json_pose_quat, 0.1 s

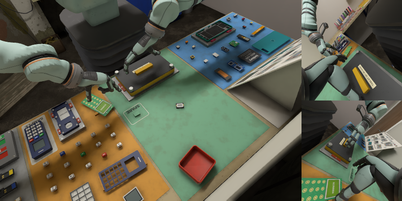R 376 -191 70, 0 -1 -100, 26 97 -1, 60, tips 13 -10 103, 12 89 104, 5 37 63. L 331 -13 63, 0 0 -100, 0 100 0, 81, tips 12 32 89, 18 -110 90, 4 -111 91. Base. Camera 771 -242 500, -53 28 -80, 57 82 -9
{"right": {"position": [0.376, -0.191, 0.070], "rotation": [0.000, 0.132, 0.991, -0.003], "gripper": 0.060, "thumb": [0.013, -0.010, 0.103], "index": [0.012, 0.089, 0.104], "middle": [0.005, 0.037, 0.063]}, "left": {"position": [0.331, -0.013, 0.063], "rotation": [0.001, 0.001, 1.000, 0.000], "gripper": 0.081, "thumb": [0.012, 0.032, 0.089], "index": [0.018, -0.110, 0.090], "middle": [0.004, -0.111, 0.091]}, "base": [0.000, 0.000, 0.000]}

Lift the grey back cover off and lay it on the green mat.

{"right": {"position": [0.376, -0.191, 0.071], "gripper": 0.055, "thumb": [0.013, -0.003, 0.104], "index": [0.012, 0.086, 0.105]}, "left": {"position": [0.330, -0.013, 0.059], "thumb": [0.012, 0.029, 0.091], "index": [0.018, -0.107, 0.092], "middle": [0.004, -0.108, 0.093]}}
